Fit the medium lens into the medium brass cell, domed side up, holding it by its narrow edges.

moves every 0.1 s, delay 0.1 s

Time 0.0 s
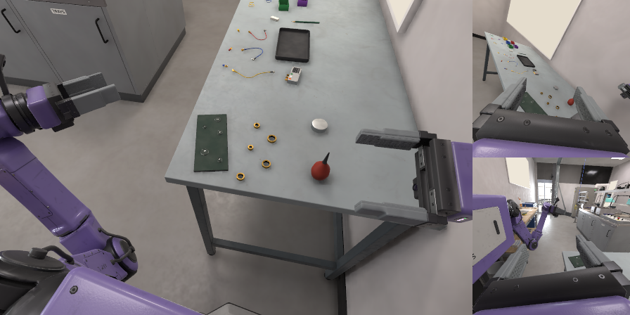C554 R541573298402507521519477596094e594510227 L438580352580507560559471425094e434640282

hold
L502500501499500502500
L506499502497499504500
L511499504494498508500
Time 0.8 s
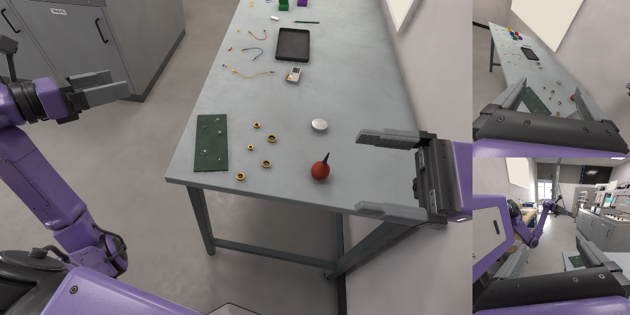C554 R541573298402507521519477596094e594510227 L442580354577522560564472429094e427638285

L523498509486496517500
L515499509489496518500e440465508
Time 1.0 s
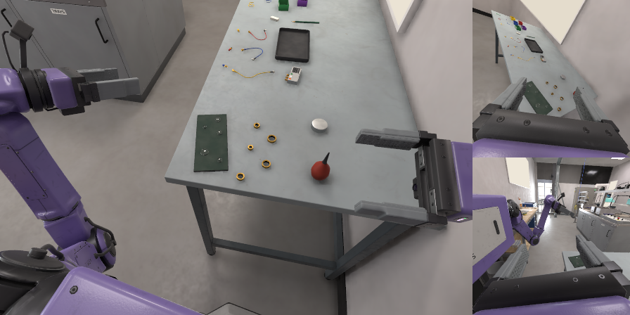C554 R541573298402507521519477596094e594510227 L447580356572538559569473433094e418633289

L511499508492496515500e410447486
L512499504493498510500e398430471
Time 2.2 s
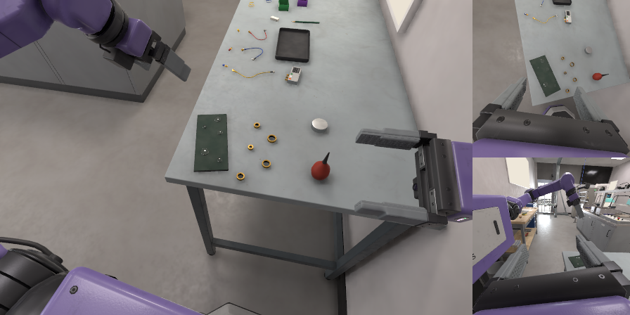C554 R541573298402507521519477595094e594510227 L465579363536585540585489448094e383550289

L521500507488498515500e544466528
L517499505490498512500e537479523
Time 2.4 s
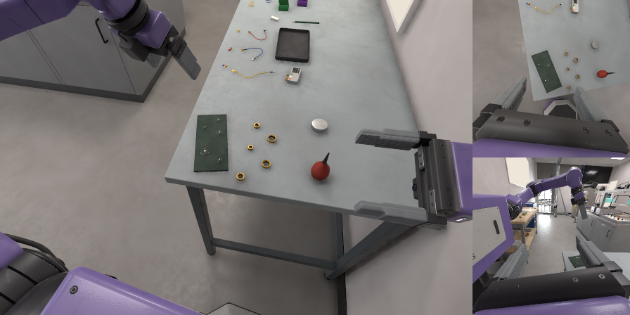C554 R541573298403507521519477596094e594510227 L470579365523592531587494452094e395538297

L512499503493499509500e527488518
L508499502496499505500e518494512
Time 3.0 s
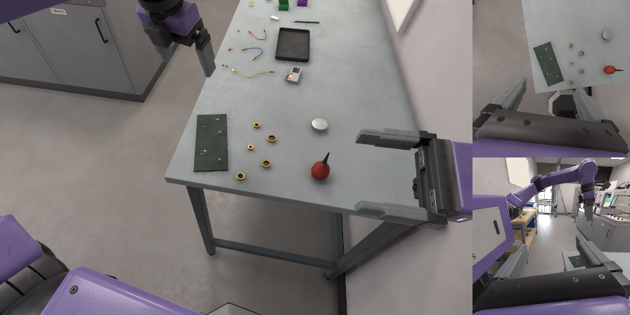C554 R541573298402507521519477596094e594510227 L475579367512597523588500453094e403535302

L500500500
hold
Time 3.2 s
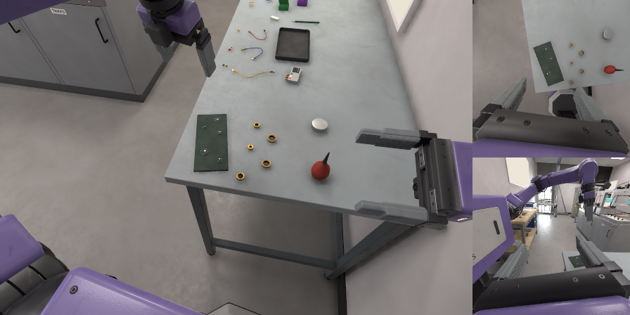C554 R541573298402507521519477596094e594510227 L475579366512597523588500453094e403535303

hold
R500501500
R500504500e500504500 L500504500e499505500
R500510500e500510500 L500510500e499511500
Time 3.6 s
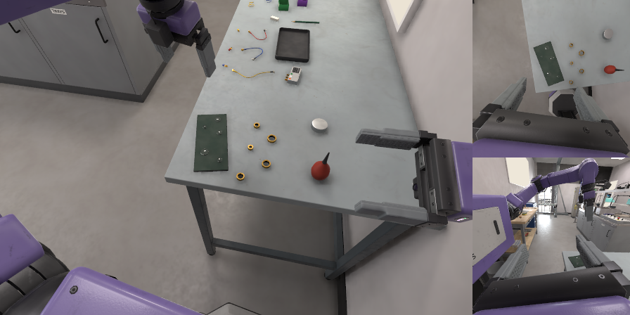C554 R541573298402507521519477596094e594510227 L475579367512597523588500453094e403535303

R500517500e500517499 L500518500e499518500
R500524500e500523500 L500524500e499523500
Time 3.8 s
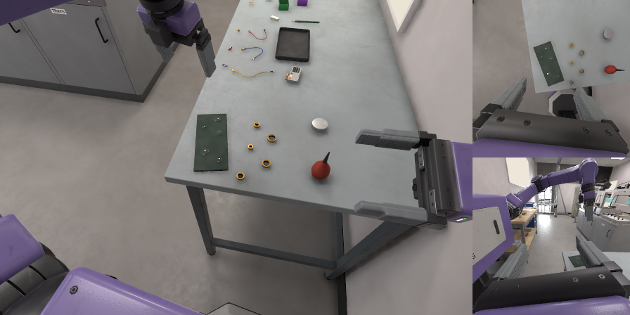C554 R541573298402507521519477596094e594510227 L475579367512597523588500453094e403535303

R500529500e501527502 L500529500e499527500
R500532500e501528503 L500531500e499529500
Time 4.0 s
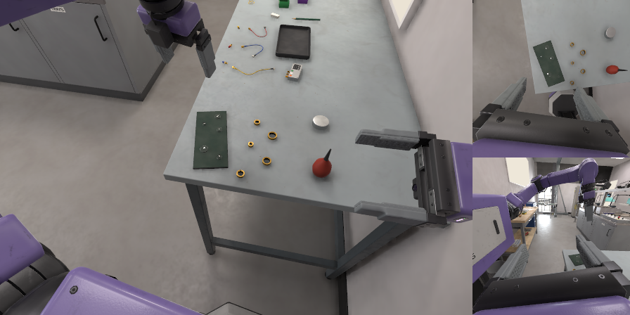C554 R541574298403507521519477596094e594510227 L475579367512597523588500453094e403535303

R500531500e501528503 L500531500e499529500
R500529500e500527501 L500529500e499528500
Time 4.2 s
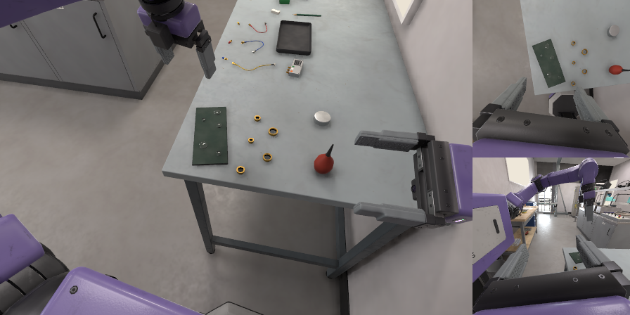C554 R541574298402507521519477596094e594510228 L475580367512597523588500453094e403536303

R500527500e500527500 L500528500e499527500
R500527499e500527500 L500527500e500527500
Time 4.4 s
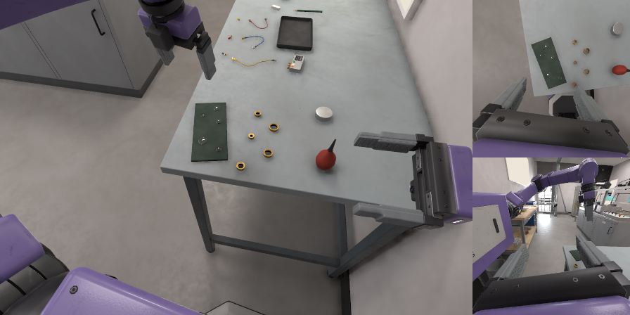C554 R541575298402507521519477596094e594511228 L475580367512597523588500453094e402536303

R500527500e500527500 L500527500e500527500
R500527500e500527500 L500527500e500527500
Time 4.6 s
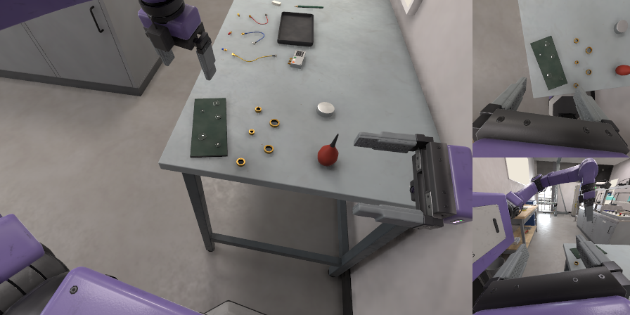C554 R541575298402507521519477596094e594511229 L475581367512597523588500453094e403536303

R500527500e500527500 L500527500e499527500
R500525500e500526499 L500525500e500526500
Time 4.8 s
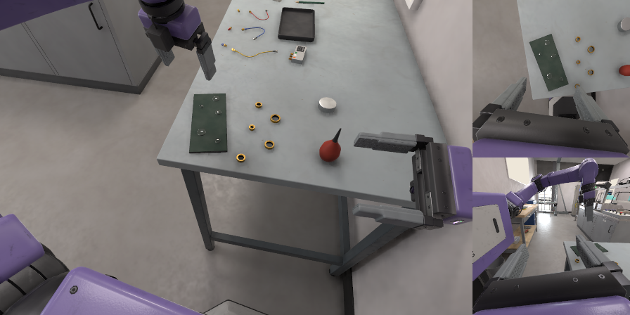C554 R541575298402507521519477596094e594511229 L475581367512597523588500453094e403536303

R500524500e500525499 L500524500e500526500
R500524500e499525499 L500524500e500525500
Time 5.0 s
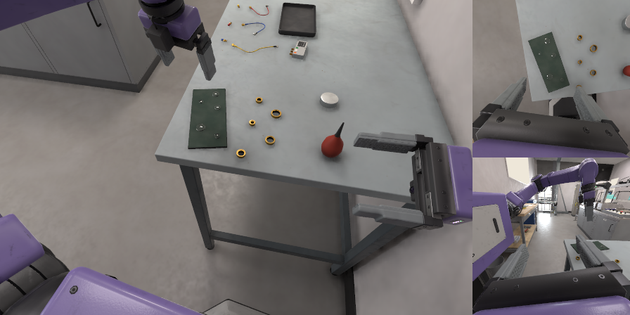C554 R541575298402507521519477596094e594511229 L475581367512597523588500453094e402536303

R500525500e499525499 L500525500e500526500
R500526500e500526499 L500526500e500526499
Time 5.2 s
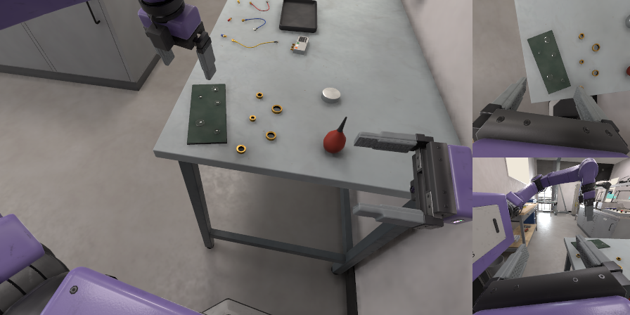C554 R541575298402507521519477596094e594511228 L475580367512597523588500453094e403536303

R500527500e500527499 L500527500e500527500
R500526499e500527499 L500526499e500527499
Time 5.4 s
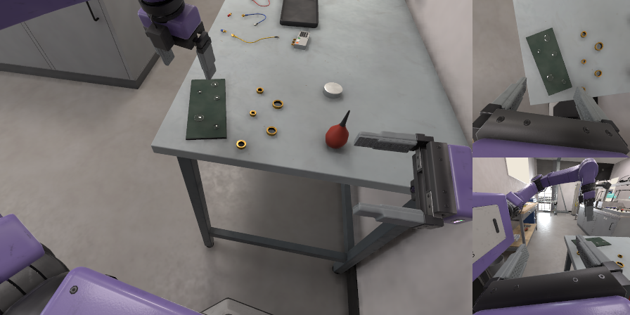C554 R541575298403507521519477596094e594512228 L475580367512597523588500453094e403537303

R500522499e499526497 L500523499e500526499
R500516500e498521495 L500516500e501520499
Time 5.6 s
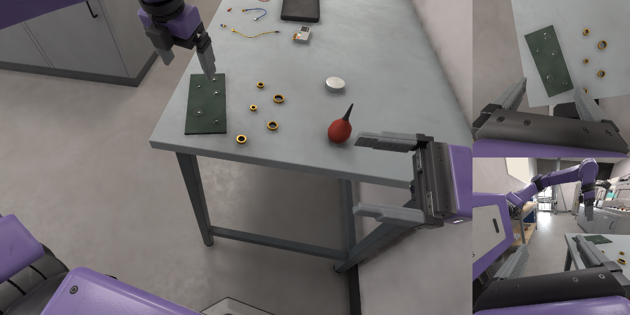C554 R541575298402507521519477596094e594512228 L475580367512597523588500453094e403537303

R500509500e499513497 L500509500
R500504500
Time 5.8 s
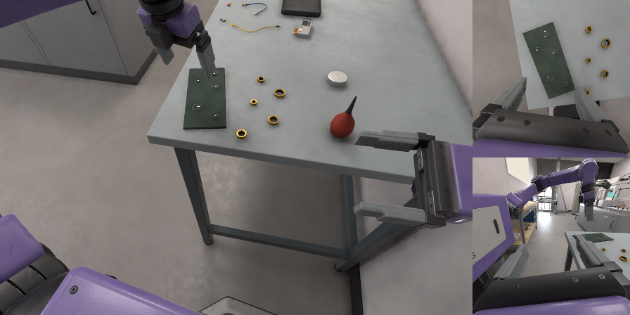C554 R541574298402507521519477596094e594510227 L475579367512597523588500453094e403536303

hold
hold
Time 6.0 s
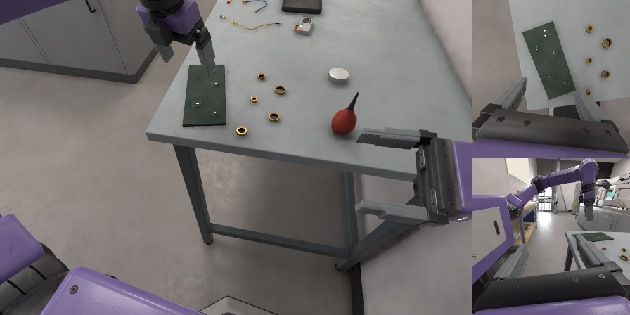C554 R541573298402507521519477596094e594510227 L475579367512597523588500453094e403535303

hold
L504506508500500500460e504505507
L509513517500500500460e510509514
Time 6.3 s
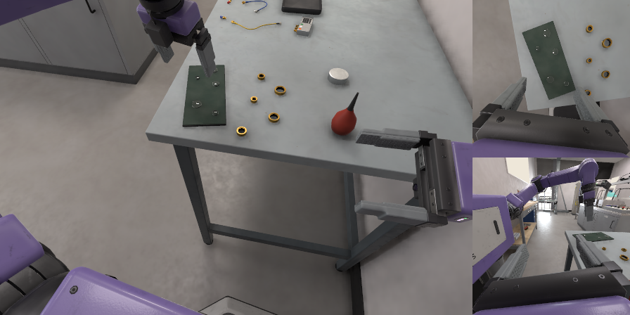C554 R541573298402507521519477596094e594510227 L475579367512597523588500453094e403535303

L516524529500500500460
L521531538500500500481
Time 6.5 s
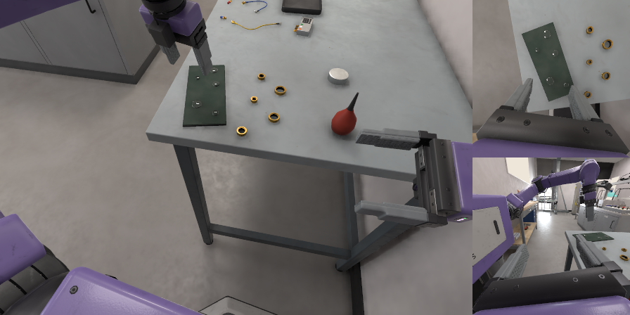C554 R541573298403507521519477595094e594510227 L477581370512597523588500453052e406537307

L524537542
L523539541
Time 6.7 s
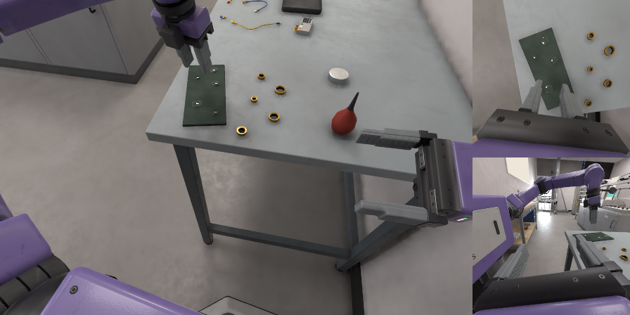C554 R541573298403507521519477596094e594510227 L479585375512597522588500453037e409538309

L520538534501501499500
L515534526
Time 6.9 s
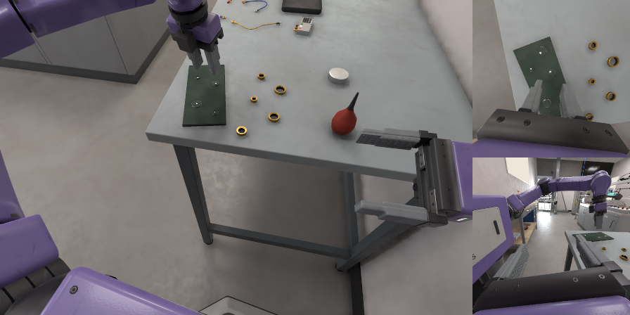C554 R541573298403507521519477596094e594510227 L483592382512597522588500453037e415540314

L509526516
L504518508
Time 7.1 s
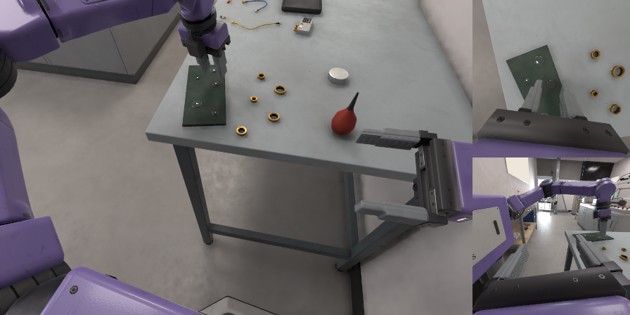C554 R541573298403507521519477596094e594510227 L486598387512597522588500452037e419543317

hold
hold
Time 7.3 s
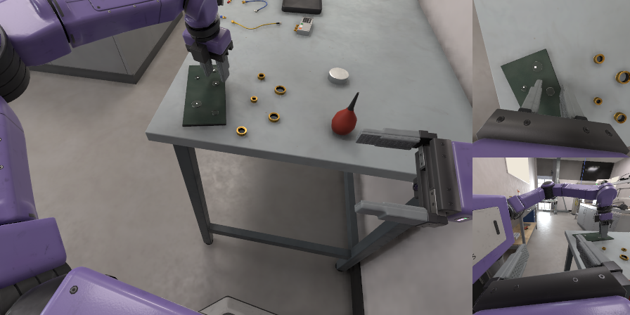C554 R541573298403507521519477596094e594510227 L488602389512597522588500452037e420545318

L500500500
hold
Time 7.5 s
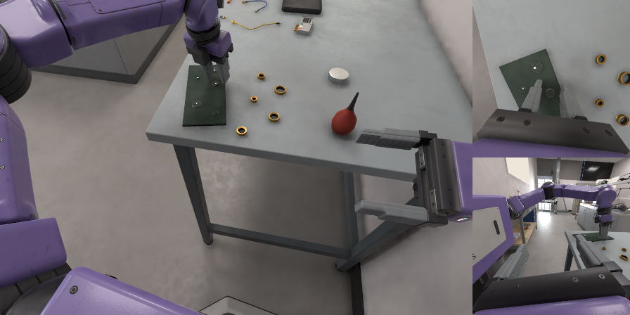C554 R541573298402507521519477596094e594510227 L488602389513597523588500452037e420545318

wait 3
L500503500500500500486
L500506500
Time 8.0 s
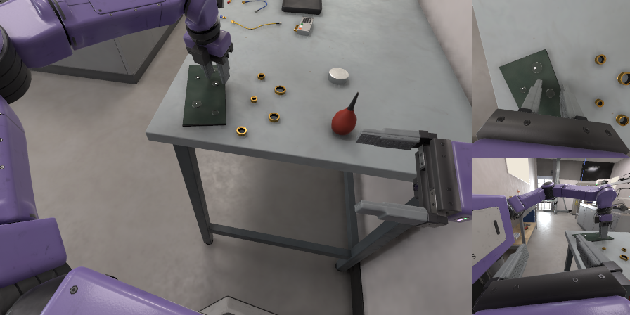C554 R541573298402507521519477596094e594510227 L488602389513597523588500452037e420545318

L500507500
L500506500
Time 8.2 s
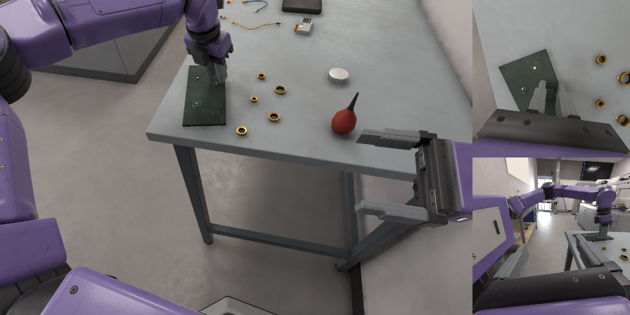C554 R541573298402507521519477596094e594510227 L488603389513597523588500452023e420545319

L500504500
hold
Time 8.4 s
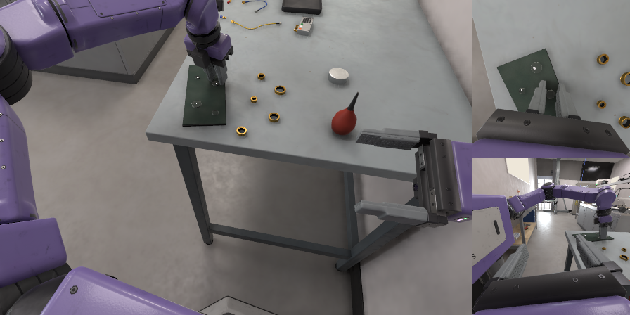C554 R541573298402507521519477596094e594510227 L488604389513597523588500452023e420546319

hold
hold
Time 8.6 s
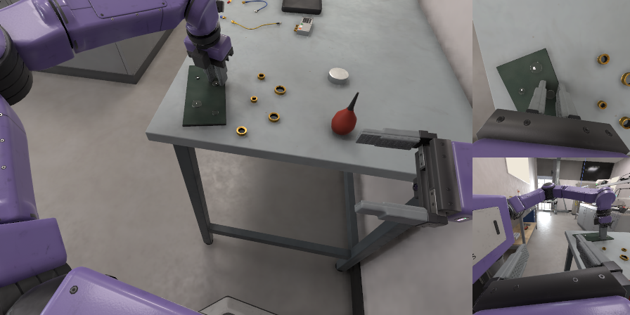C554 R541573298402507521519477596094e594510227 L488605389513597523588500452023e420546319

L500500499
L500499499
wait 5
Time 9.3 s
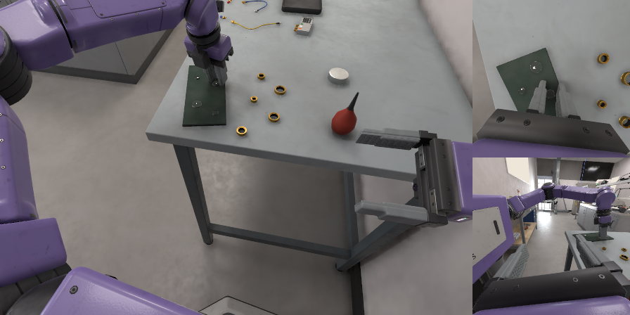C554 R541573298402507521519477596094e594510227 L488604389513597523588500452023e420546319

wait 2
L500500500500500500493
hold
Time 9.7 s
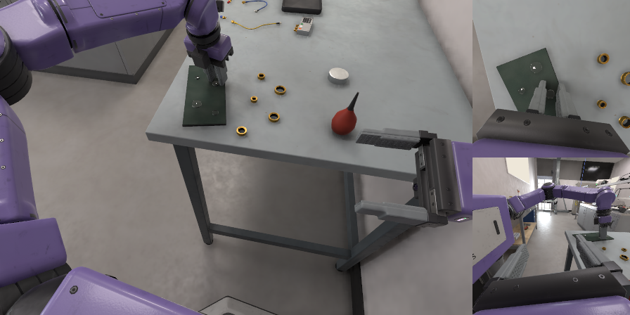C554 R541573298402507521519477596094e594510227 L488604389513597523588500452021e420546319

L500500500500500500493
hold
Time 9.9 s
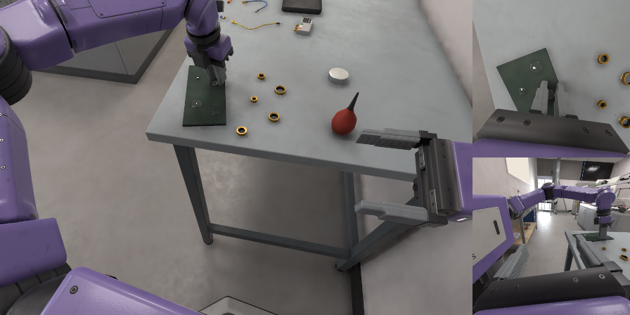C554 R541573298402507521519477596094e594510227 L488604389513597523588500452017e420546319

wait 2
L500495498
L500491494
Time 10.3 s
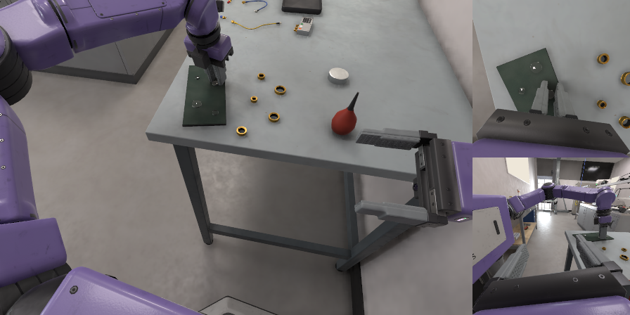C554 R541573298402507521519477596094e594510227 L488604389513597523588500452017e420546319

L501486484
L502484471
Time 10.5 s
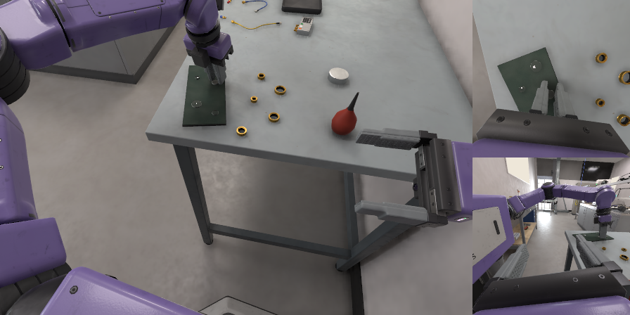C554 R541573298402507521519477596094e594510227 L488603388513597523588500452017e419545318

L504486454e480487485
L505489441
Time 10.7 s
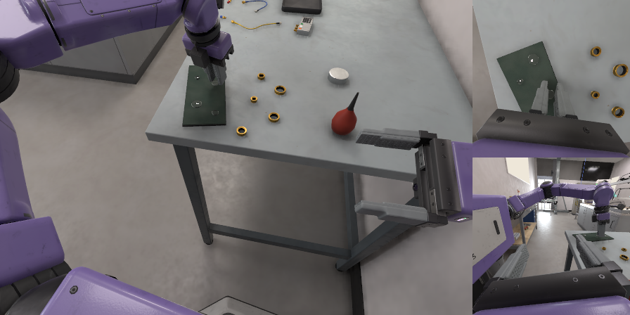C554 R541573298402507521519477596094e594510227 L488599381513596523588500452017e415543315

L506496433
L506501432
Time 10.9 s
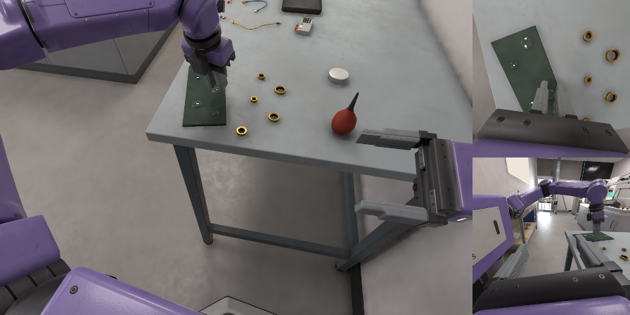C554 R541573298402507521519477596094e594510227 L489598372513596524588500452017e413542314

L505506440
L504507451
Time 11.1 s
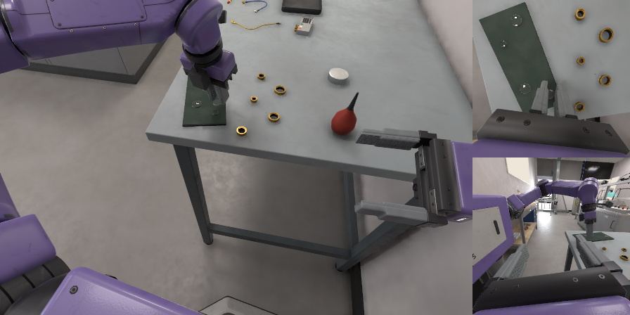C554 R541573298402507521519477596094e594510227 L490598361513596524588500452017e409541311

L503507467
L502506479
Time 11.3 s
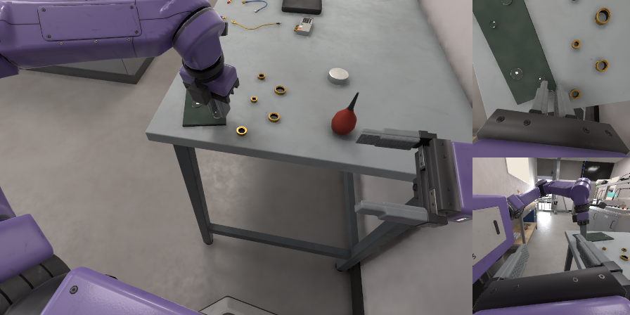C554 R541573298402507521519477596094e594510227 L491600353513596523588500452017e406541309

hold
L500502496
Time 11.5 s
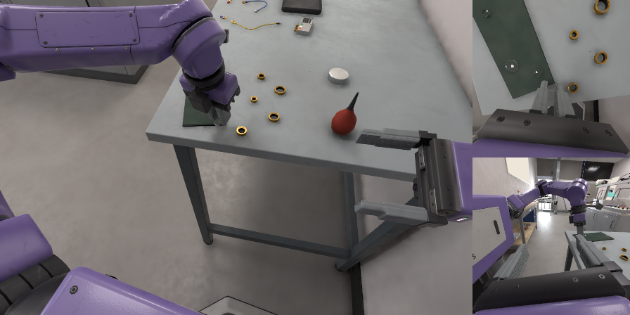C554 R541573298402507521519477596094e594510227 L491601350513597523588500452017e405541309

hold
hold
hold
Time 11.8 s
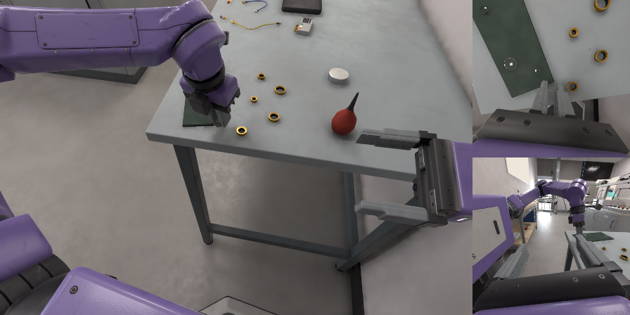C554 R541573298402507521519477596094e594510227 L491601349513597523588500452017e405541309

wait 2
L507500500
L516500499
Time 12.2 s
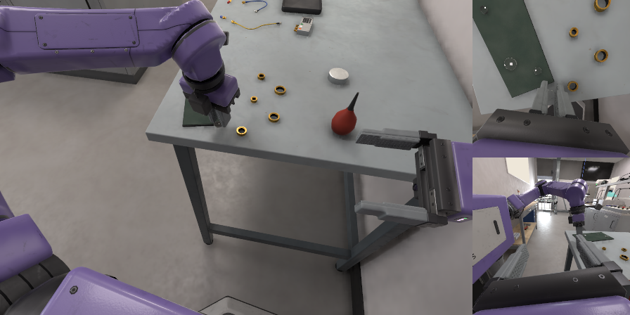C554 R541573298402507521519477596094e594510227 L491601349513597523588500452017e405541309

L528500498
L534501497
